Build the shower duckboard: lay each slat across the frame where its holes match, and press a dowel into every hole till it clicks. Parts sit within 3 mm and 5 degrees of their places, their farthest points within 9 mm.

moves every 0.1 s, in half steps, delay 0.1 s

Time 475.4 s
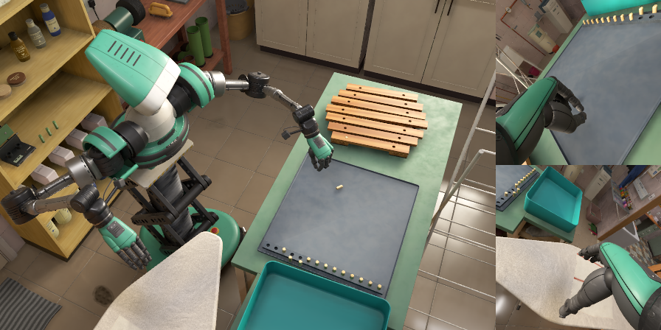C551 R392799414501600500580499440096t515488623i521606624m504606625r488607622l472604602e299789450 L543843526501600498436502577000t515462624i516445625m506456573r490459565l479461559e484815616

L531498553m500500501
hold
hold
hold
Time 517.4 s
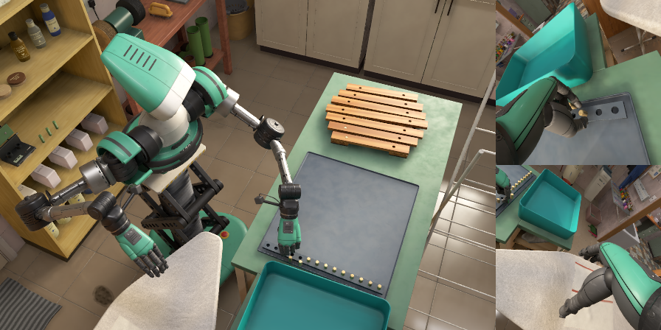C551 R405799408501600500580499440096t515488623i521606624m504606625r488607622l472604602e312789443 L504859444500600500508500600009t515470624i515436625m506457574r490460566l478461559e495824549

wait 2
Lt500498500i500502500
Lt500496500i501504500
Lt500496500
Lt500496500i500504500
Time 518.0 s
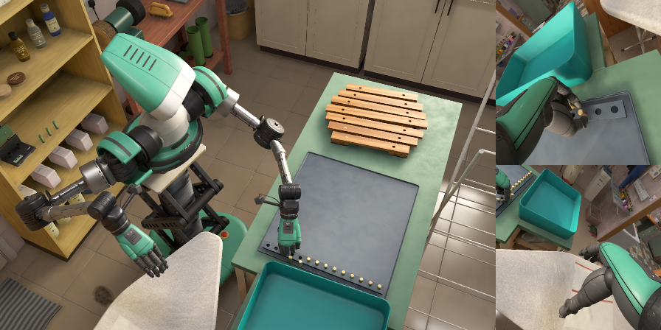C551 R405799408501600500580499440096t515488623i521606624m504606625r488607622l472604602e312789443 L504859444500600500508500600005t515468624i516438625m506457574r490460566l478461559e495824549

Lt500497500i500504500
Lt499500500i500501500
Lt500495498i501505498m500500498r500500498l500499499
Lt501493498i501506498m500500497r500500497l501500497
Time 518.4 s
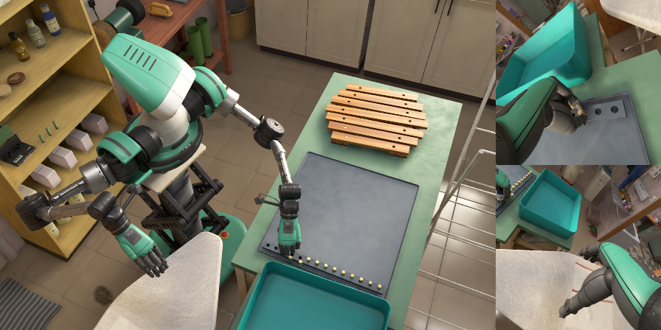C551 R405799408501600500580499440096t515488623i521606624m504606625r488607622l472604602e312789443 L504859444500600500508500600002t515466624i516441625m506457574r490460566l478461559e495824549

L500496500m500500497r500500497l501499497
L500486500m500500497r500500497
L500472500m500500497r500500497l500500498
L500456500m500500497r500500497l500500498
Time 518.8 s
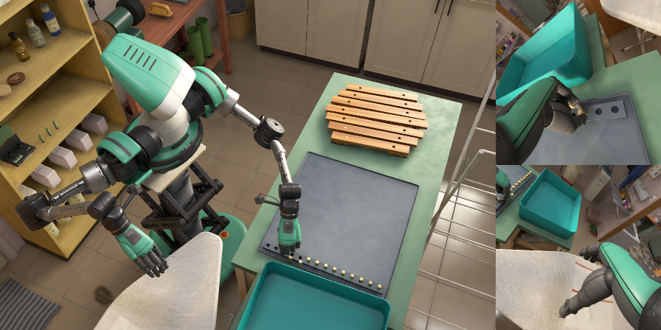C551 R405799408501600500580500440096t515488623i521606624m504606625r488607622l472604602e312789443 L504857444500600500508500600000t515464624i516442625m506456571r490460562l479460556e495823549

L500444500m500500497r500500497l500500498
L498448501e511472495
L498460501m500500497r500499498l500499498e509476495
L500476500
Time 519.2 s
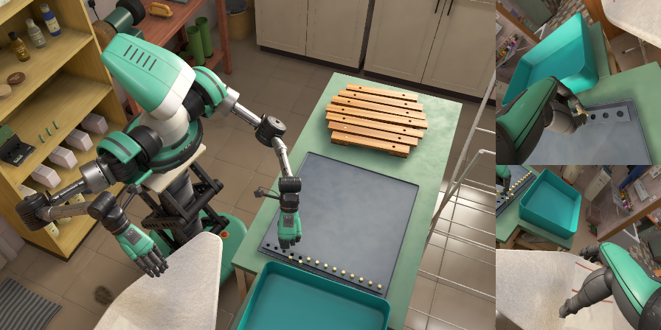C551 R405799408501600500580500440096t515488623i521606624m504606625r488607622l472604602e312788444 L504847444500600500508500600000t515464624i516442625m506456567r490460559l479460554e497818548

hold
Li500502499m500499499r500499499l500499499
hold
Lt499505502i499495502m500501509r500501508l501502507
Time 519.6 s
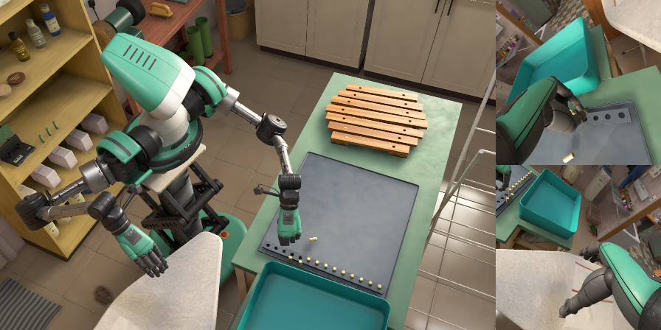C551 R405799408501600500580500440096t515488623i521606624m504606625r488607622l472604602e312789444 L504845444500600500508500600000t516460623i517446623m506456565r490459558l478459552e497818548

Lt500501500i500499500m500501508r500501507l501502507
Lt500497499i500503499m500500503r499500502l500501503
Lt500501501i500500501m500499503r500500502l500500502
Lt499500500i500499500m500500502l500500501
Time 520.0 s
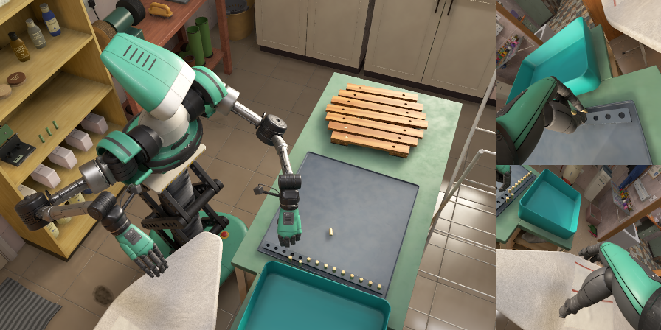C551 R405799408501600500580499440096t515488623i521606624m504606625r488607622l472604602e312789444 L504845444500600500508500600000t516460623i517446624m506456571r490460563l479461557e497818548

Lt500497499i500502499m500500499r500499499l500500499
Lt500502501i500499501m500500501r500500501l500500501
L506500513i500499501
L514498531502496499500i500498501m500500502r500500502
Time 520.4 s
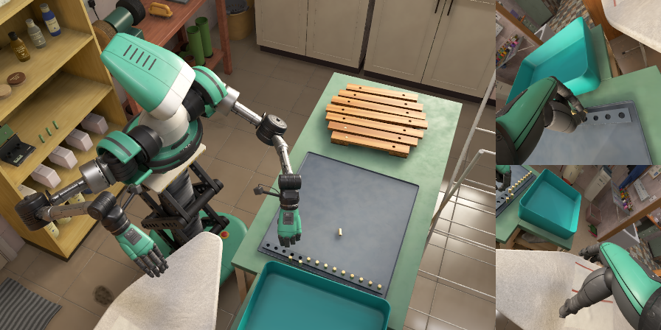C551 R405799408501600500580499440096t515488623i521606624m504606625r488607622l472604602e312789444 L504845444500600500508500600000t515461624i516445625m506456573r490460565l478461558e498818549

L525498555502492499500
L532498570500490500500
L523500547
hold
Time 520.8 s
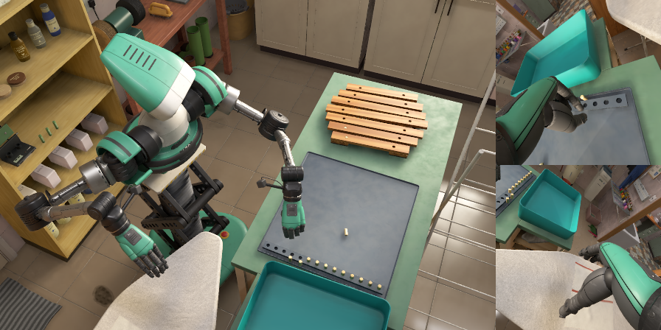C551 R405799408501600500580500440096t515488623i521606624m504606625r488607622l472604602e312789444 L510845455501600500502500600000t515463625i516444625m506456574r490460566l478461560e500820559

hold
L499500498
hold
hold
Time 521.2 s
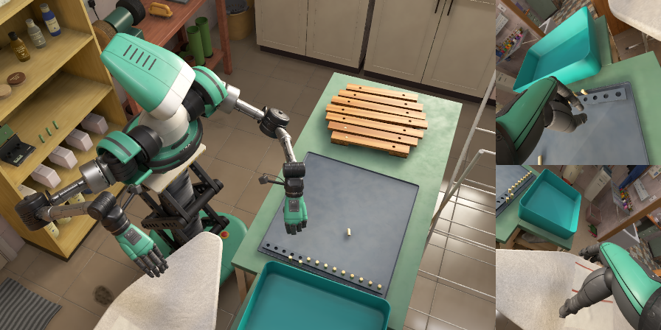C551 R405799407501600500580500440096t515488623i521606624m504606625r488607622l472604602e312789444 L510845456500600500502500600000t515463625i516444625m506456574r490460566l478461560e500820559

L507500502497494503500t500501500i500498501
L516502504495486504500t500506500i499493500
L527502506494478506500t500507500i499493500
L536504508492472509500
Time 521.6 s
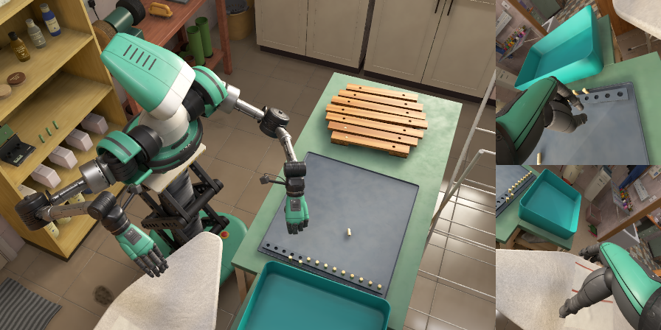C551 R405799408501600500580499440096t515488623i521606624m504606625r488607622l472604602e312789444 L512846456499600498496502600003t515467625i516440625m506456574r490460566l478461560e500821561

L542506508489468512500
L545506509489464512500
L545506511489464512500
L545506509489464512500
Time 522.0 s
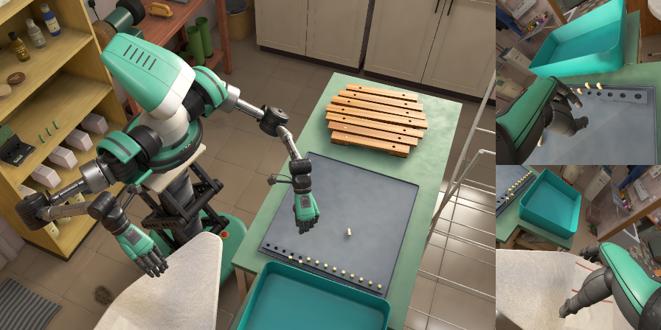C551 R405799408501600500580499440096t515488623i521606624m504606625r488607622l472604602e312789444 L521847458492599489471508596009t515470625i516437625m506456574r490460566l478461560e500824566

L545506509487464512500
L545506509487464512500
L543506510489464512500
L543506510489464512500
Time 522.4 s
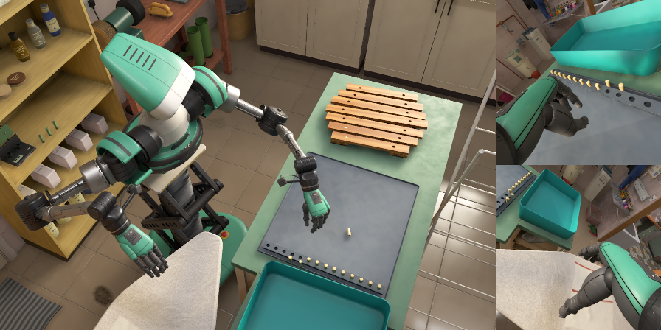C551 R405799408501600500580499440096t515488623i521606624m504606625r488607622l472604602e312789444 L530848459487597478447512584009t515470625i516437625m506456574r490460566l478461560e499826569

L543506510489464512500
L543506510489462512500
L543506510489462512500
L543508510489464512500
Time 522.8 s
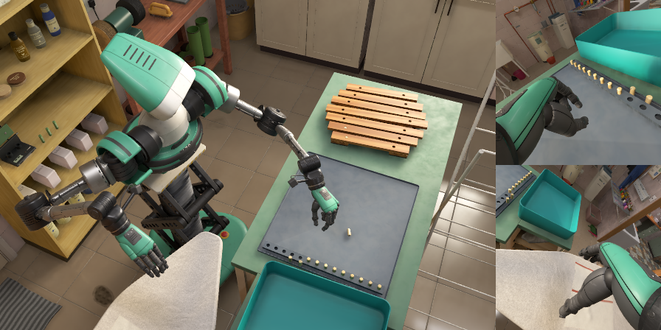C551 R405799408501600500580499440096t515488623i521606624m504606625r488607622l472604602e312789444 L539849461486593466425512565009t515470625i516437625m506456574r490460566l478461560e497829570

L543506510489464512500
L543508510489464512500
L543506510489464512500
L543506510489464512500e496504493
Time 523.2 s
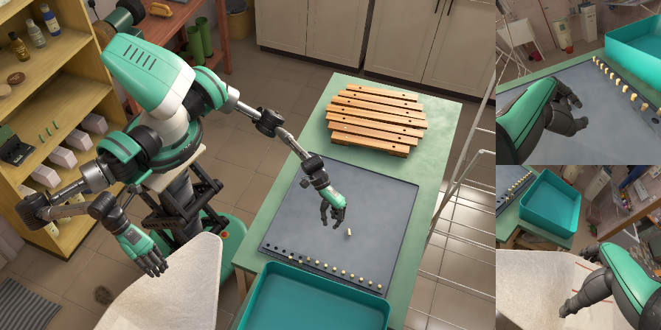C551 R405799408501600500580499440096t515488623i521606624m504606625r488607622l472604602e312789444 L548851462488589455410509542009t515470625i516437625m506456574r490460566l478461560e496831569

L540506509489464512500e497502490
L540508509489464512500
L538510509490466509500
L534512508492470509500
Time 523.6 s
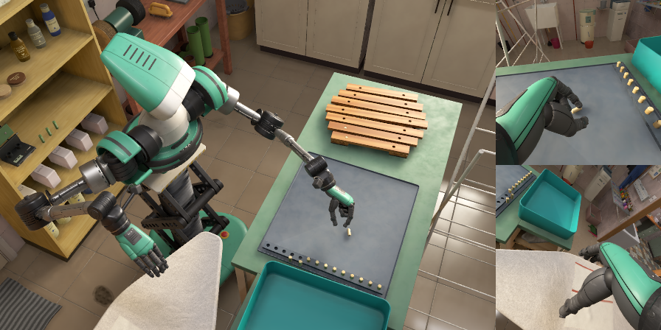C551 R405799408501600500580499440096t515488623i521606624m504606625r488607622l472604602e312789444 L557852464494584446401503517009t515470625i516437625m506456574r490460566l478461560e495832567

L522520504494480506500
L513524502497490503500
L504518501
L500504500500498500500
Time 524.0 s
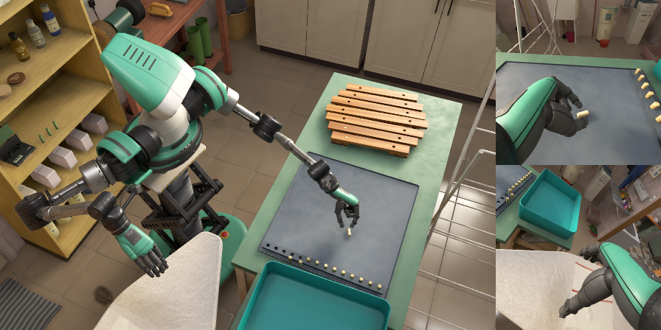C551 R405799408501600500580500440096t515488623i521606624m504606625r488607622l472604602e312789444 L562856465497582442400500504009t515470625i516437625m506456574r490460566l478461560e493833565

hold
hold
hold
Le517482514
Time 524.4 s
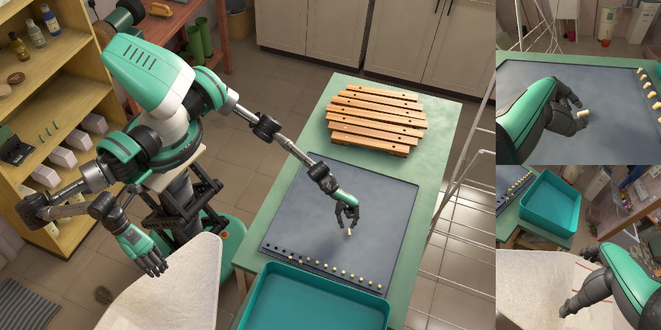C551 R405799408501600500580499440096t515488623i521606624m504606625r488607622l472604602e312789444 L562856465498582442400500504009t515470625i516437625m506456574r490460566l478461560e493833565

L500498500e530466524
L500498500e533458525
Le530456522
Le529454518
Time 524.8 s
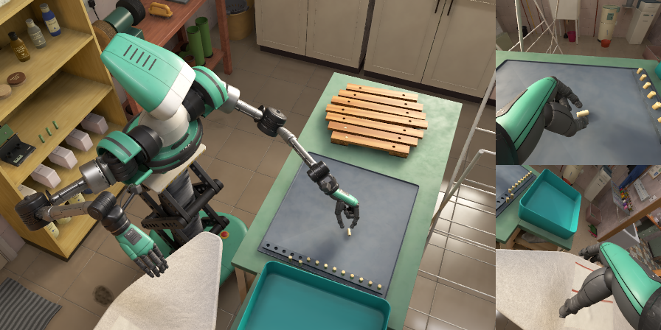C551 R405799408501600500580499440096t515488623i521606624m504606625r488607622l472604602e312789444 L562856464498582442400500504009t515470625i516437625m506456574r490460566l478461560e500825570

Le526452515
Le524452511
L500498500e522452510
L498500499500502500500e521452506
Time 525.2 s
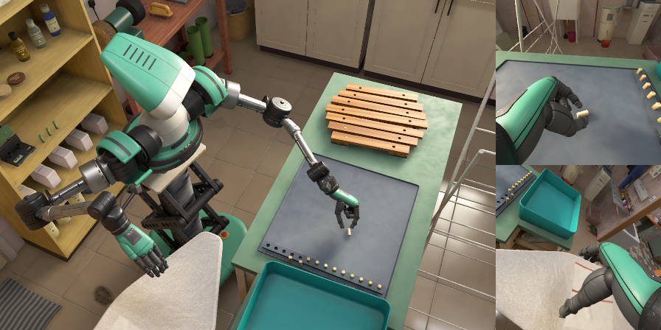C551 R405799408501600500580500440096t515488623i521606624m504606625r488607622l472604602e312789444 L562856465498582442400500503009t515470625i516437625m506456574r490460566l478461560e505816572

Le518452503
L500498500e513458500
Le506476500
hold
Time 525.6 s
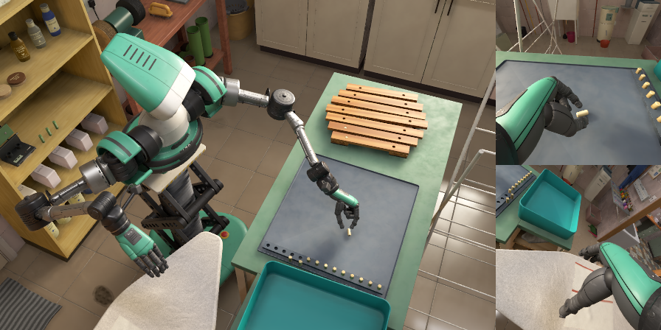C551 R405799408501600500580499440096t515488623i521606624m504606625r488607622l472604602e312789444 L562856465498581442400501504009t515470625i516437625m506456574r490460566l478461560e507807573

hold
hold
L509510501499500504500
L515520502500500508500
L513524500
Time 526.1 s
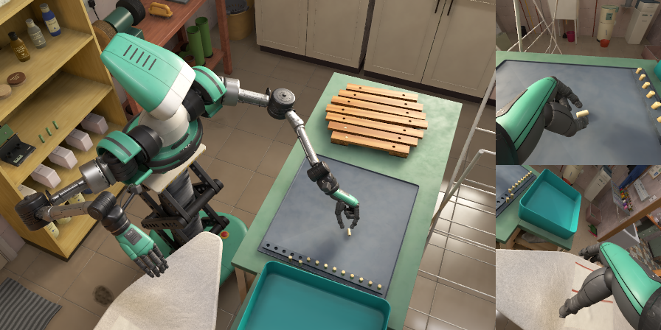C551 R405799408501600500580499440096t515488623i521606624m504606625r488607622l472604602e312789444 L563858465496581442400498504009t515470625i516437625m506456574r490460566l478461560e507808572

L506520500
L502516501
L500512500
L500512500
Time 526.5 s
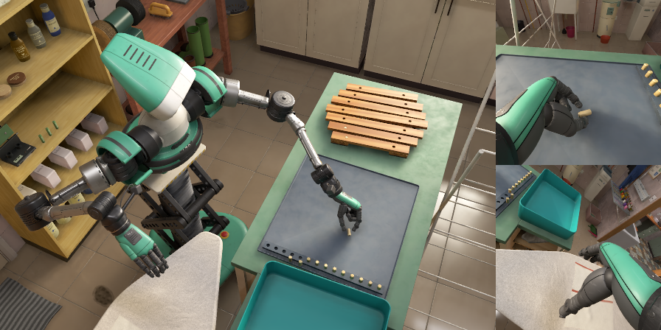C551 R405799408501600500580499440096t515488623i521606624m504606625r488607622l472604602e312789444 L564862465495581442400497504009t515470625i516437625m506456574r490460566l478461560e507809570

L500510500
L498508501
Li499499500
L500508500501500502500
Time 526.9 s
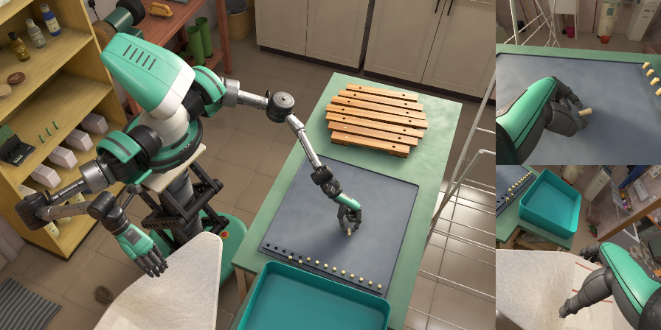C551 R405799408501600500580499440096t515488623i521606624m504606625r488607622l472604602e312789444 L564863465495581442400497504009t515470625i516437625m506456574r490460566l478461560e506810570

Li499499500
hold
L498506501t499496500i499501501
L498504501t500494500i500503501
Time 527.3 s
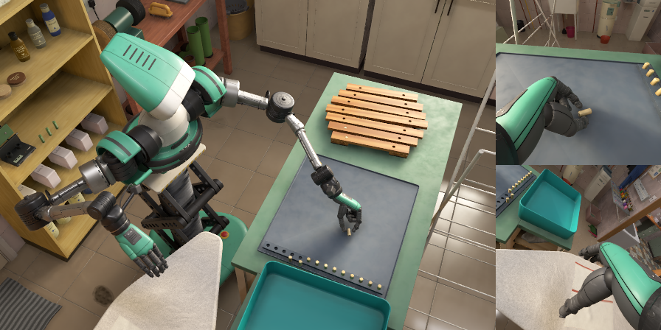C551 R405799408501600500580499440096t515488623i521606624m504606625r488607622l472604602e312789444 L564863465495581442400497504008t515470625i515437625m506456574r490460566l478461560e506810570

L498502501t500494500i500504500
L498502501t500497499
Lt500497499i501505499m500500498r500500499l500500499
Lm500500497r500500498l500500498
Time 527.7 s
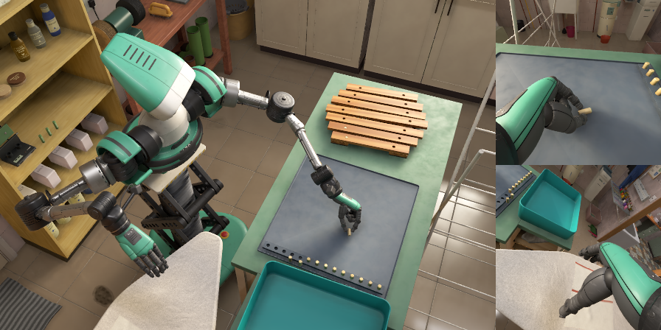C551 R405799408501600500580500440096t515488623i521606624m504606625r488607622l472604602e312789444 L564863465495581442400497504001t515464624i516441625m506456574r490460566l478461559e507810571

Lr500500497
Lt500497499i500502499m500500498l501500498
hold
hold
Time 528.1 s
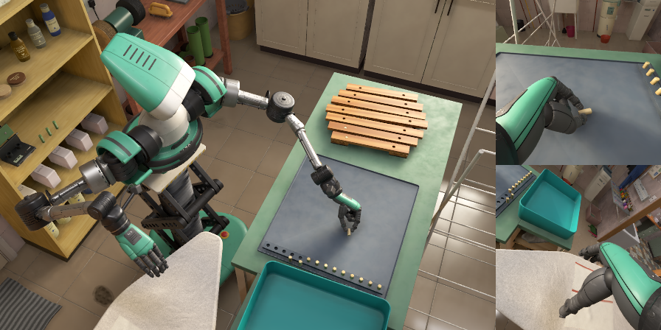C551 R405799408501600500580499440096t515488623i521606624m504606625r488607622l472604602e312789444 L564863465495581442400496504000t515464624i516442625m506456571r490460563l479461557e507810570

hold
L501488502502502499500
L501478502504502499500
L500478506511502496500
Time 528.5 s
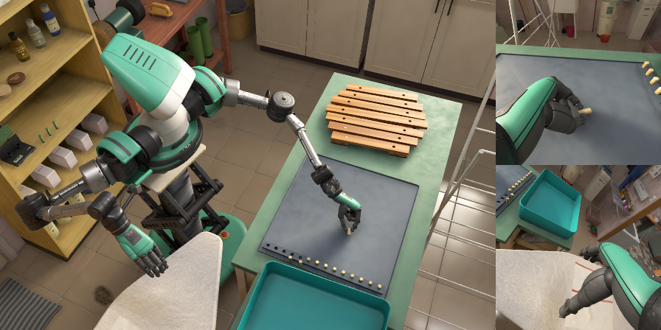C551 R405799408501600500580500440096t515488623i521606624m504606625r488607622l472604602e312789444 L564861465495582443400497505000t515464624i516441625m506456571r490460563l479461557e507809571

L498490513519504492500
L497496518528508489500
L498496520532510488500e505474490
L496494520534510488500
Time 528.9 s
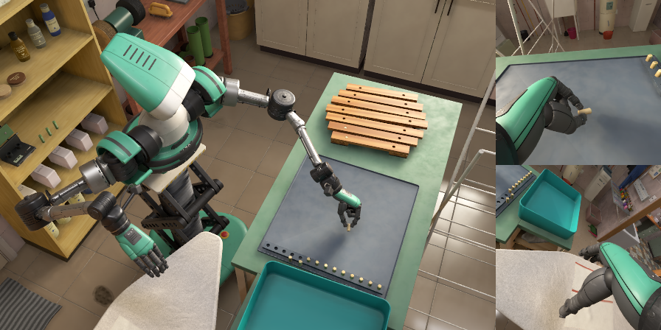C551 R405799408501600500580499440096t515488623i521606624m504606625r488607622l472604602e312789444 L564860469498591459400502510000t515464624i516441625m506456571r490460563l479461557e508805570

L496494520534508488500
L496498520536508487500
L496498520536508487500
L496496520534510488500
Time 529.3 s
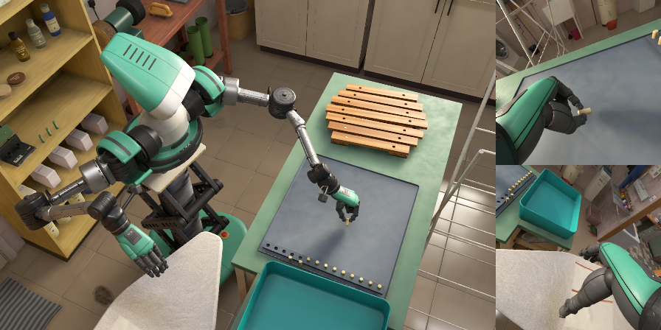C551 R405799408501600500580500440096t515488623i521606624m504606625r488607622l472604602e312788444 L563859474505598483402508517000t515464624i516441625m506456571r490460563l479461557e508801567

L495498518534510488500
L496498520534508488500
L496498520534508488500
L496498520534510488500e499484484
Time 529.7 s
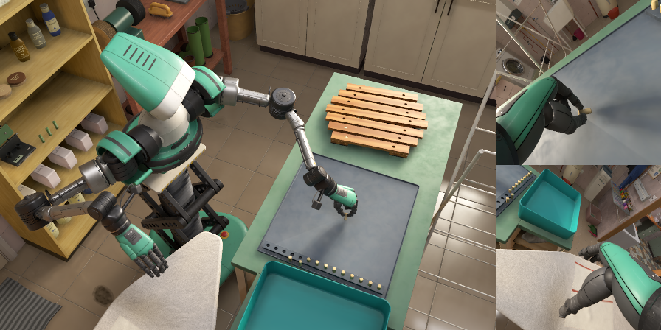C551 R405799408501600500580500440096t515488623i521606624m504606625r488607622l472604602e312788444 L563859480514599507404512526000t515464624i516441625m506456571r490460563l479461557e508799564

L496500520536510487500e499484482
L496500520534508488500
L496500520534508488500
L496500520534508488500
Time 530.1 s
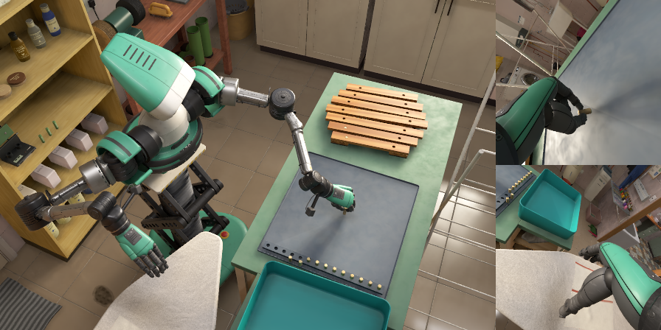C551 R405799408501600500580499440096t515488623i521606624m504606625r488607622l472604602e312789444 L562858485524592530407513535000t515464624i516441625m506456571r490460563l479461557e508797560

L496500522534510488500
L494500523534510488500
L494502523536508487500
L496502522536508487500
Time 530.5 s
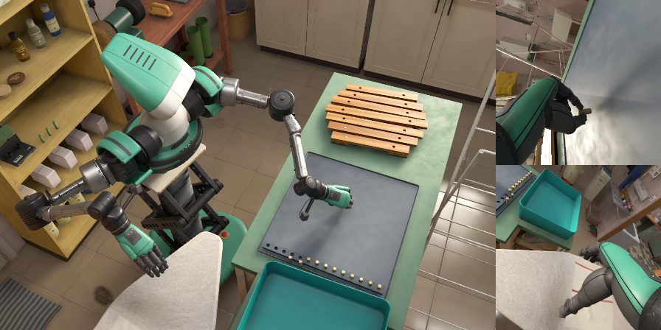C551 R405799408501600500580499440096t515488623i521606624m504606625r488607622l472604602e312789444 L562858490535580550411511544000t515464624i516441625m506456571r490460563l479461557e507796558

L496502520534508488500e495494485
L496502520530508489500e496492489
L497502518526508490500
L498502513520506492500
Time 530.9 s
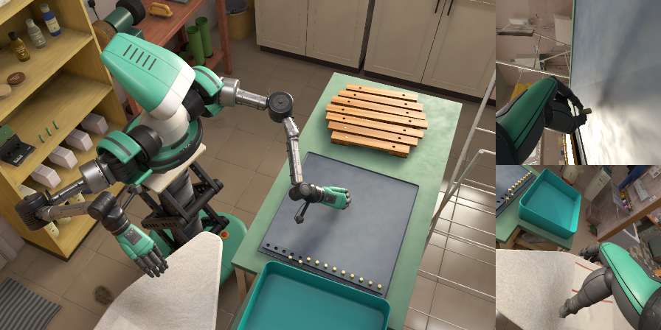C551 R405799408501600500580500440096t515488623i521606624m504606625r488607622l472604602e312788444 L562858495544563563415508552000t515464624i516441625m506456571r490460563l479461557e506795555

L497502509513504494500
L497500505506500498500
L501500502502500499500
Lt501498500
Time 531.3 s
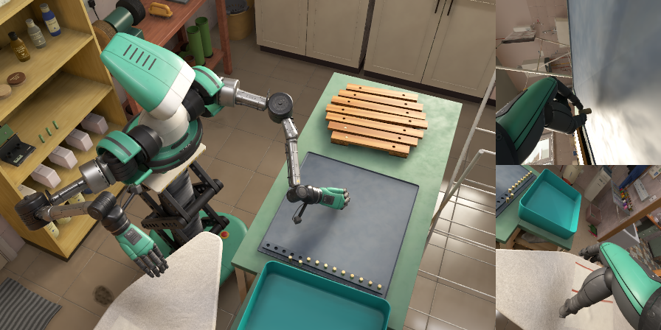C551 R405799408501600500580500440096t515488623i521606624m504606625r488607622l472604602e312788444 L561858496547558566416507553000t515464624i516441625m506456571r490460563l479461557e506796554

hold
hold
L500502500
L500506500
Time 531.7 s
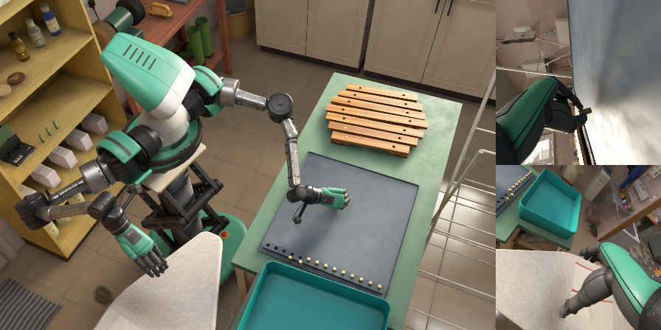C551 R405799408501600500580499440096t515488623i521606624m504606625r488607622l472604602e312788444 L561858496547558566416507554000t516464624i516442625m506456571r490460563l479461557e506796554

L500508500
L500506500
L500504500
hold
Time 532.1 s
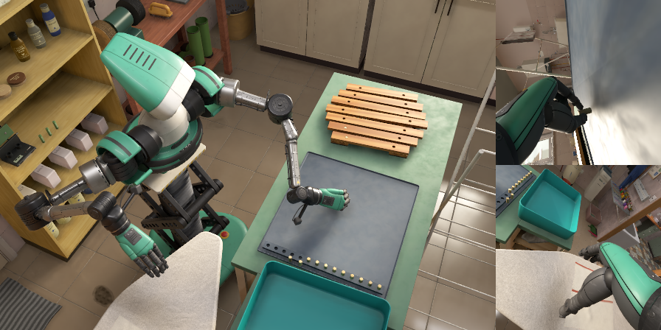C551 R405799408501600500580499440096t515488623i521606624m504606625r488607622l472604602e312788444 L561860496547558566416507554000t516464624i516442625m506456571r490460563l479461557e506797554

hold
hold
Lt500499500i500501500
Lt499500500i500501500
Lt500501500i500499500
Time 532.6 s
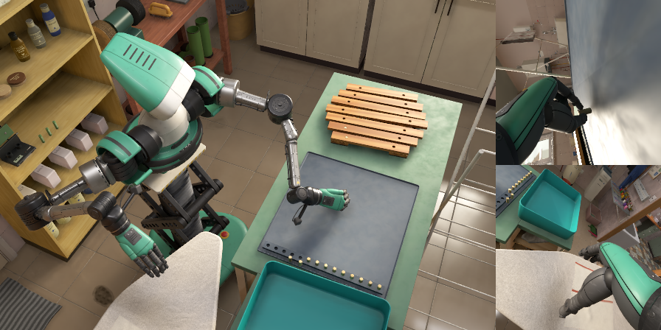C551 R405799408501600500580499440096t515488623i521606624m504606625r488607622l472604602e312788444 L561860496547558566416507554001t516464625i516441625m506456571r490460563l479461557e506797554

Lt500502500i500498500
Lt501503500i500497500
Lt500504500i499496500
Lt500504500m500500502r500500502l500500501
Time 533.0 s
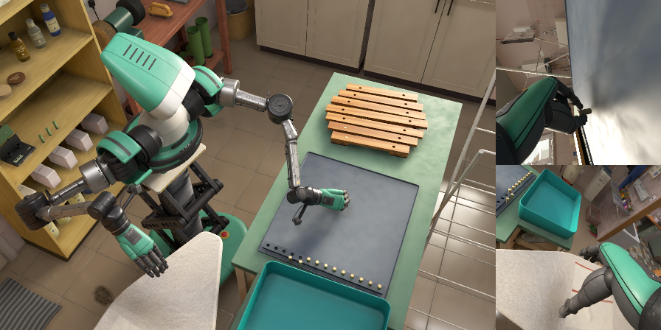C551 R405799408501600500580499440096t515488623i521606624m504606625r488607622l472604602e312788444 L561860496547558566416507554004t516467625i516439625m506456571r490460563l479461557e506797554

Ll500500502
Lt500502500i500498500m500500502r500500502
Li500499500m500500502r500500502l500500502
L500492500
